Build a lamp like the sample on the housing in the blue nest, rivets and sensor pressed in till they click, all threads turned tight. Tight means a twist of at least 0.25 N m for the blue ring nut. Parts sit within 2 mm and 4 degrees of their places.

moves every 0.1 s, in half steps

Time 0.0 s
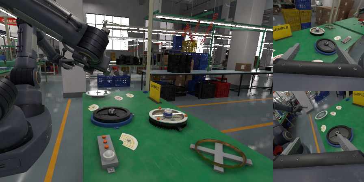C512 R455512412476534591592537510110e406453335 L397523534588525460459501409110e341460496

R499500497 L499498497
R499494497 L498494499
R499480497e500482500 L498480499e500482500
R498462499e500464500 L498462499e500464500
R498450499e498454499 L499450497e501452498
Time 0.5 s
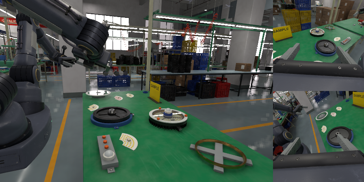C512 R455508412476534591592537511110e405449335 L397519534588525460459501409110e341456496

R498446499e496454499 L499446497e501452496
R499448497e496456499 L499448497e501454496
R499454497e500456500 L499452497e501456498
R499460497e502458501 L499458497e499458502
R498468499e507458503 L499468497e497462507
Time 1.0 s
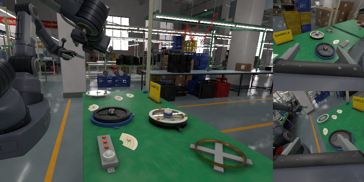C512 R455496412476534591592537510110e405438335 L397506534588525461459501409110e342444495

R499484497e507472503 L498484499e497476507
hold
hold
hold
hold
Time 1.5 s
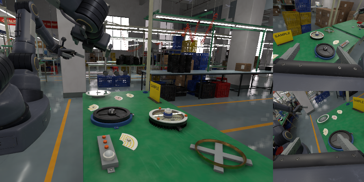C512 R455494412476534591592537511110e406434335 L397504534588525460459501409110e341441496

R503514510494502498500 L507516503497496503500
R509534521489504496494 L518538509493490508494
R517566539479506494500 L535568520487480512500
R526594551468510488489 L549588528483472517489
R530614556463510479500 L561600536476462517500
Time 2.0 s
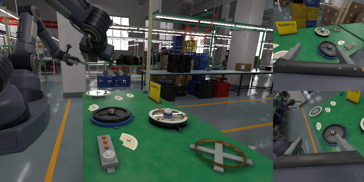C512 R459509421484551585595532499099e412435337 L406520539591530472474488404099e341445502

R533620558460510470495 L564602544472452517490
R539620554460508454500 L562606550465440519500
R547610544462504443495 L553606551462432522495
R564598518468500434500 L536614540458428527500
R578582492473500432495 L517618522455430534495
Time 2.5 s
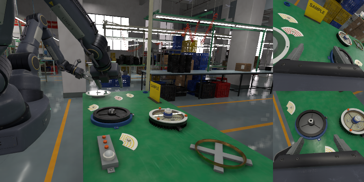C512 R470536432512574566599491492089e428437349 L419545550591542507525459412088e344453513

R578560459482508452500 L496612483460450542500
R573548438491518473495 L482606446468472550495e522504509
R562536428501528492500 L472588416484502554500
R557532425507536503495 L466578399491524557494
R552524426516544508500 L459566396504540555500
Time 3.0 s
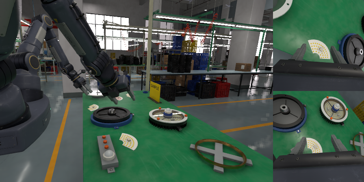C512 R489549416540573556592471473074e441448337 L414573534559580506556463426072e351454515

R550516427520550510495e516550420 L454560403512546552495
R542506437520544510500 L463542428513534537500
R531498454517534506500 L474528456510516523500
R524494460514528503500 L478524468509506516500e437542536
R521494461514528503500 L479520471509504514500e429552539
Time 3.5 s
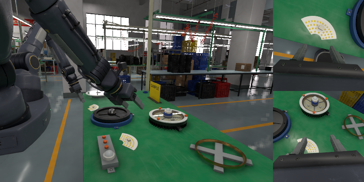C512 R499550403553568551578483440069e442458321 L406582519536593504547486413067e351457518

R526490454516530502495 L486516471511504511495e443552536
R540484430523542502500 L510512463517512496500e442574544
R547476411527552502500 L534506462521516480495e429602550
R536476424523544500500 L551490474519512467500
R521484450516528498500 L559476493515508461494
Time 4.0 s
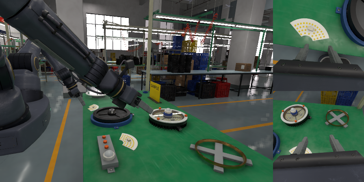C512 R508545386569560541552499415064e436464308 L413583512548586514537494407051e334477528

R511492476507514498500 L559466514513516460500
L551462530517524462496
R498498499 L532464551521530463500
L516474560519528467500
L503506548513520477500
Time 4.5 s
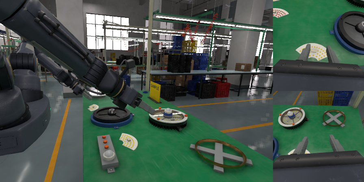C512 R509545384570559540549500413064e435465306 L422576521573567512518499402047e317491526

L500532528506512485500
L498528510
L497510503499502497497
L498500499500500500497
hold
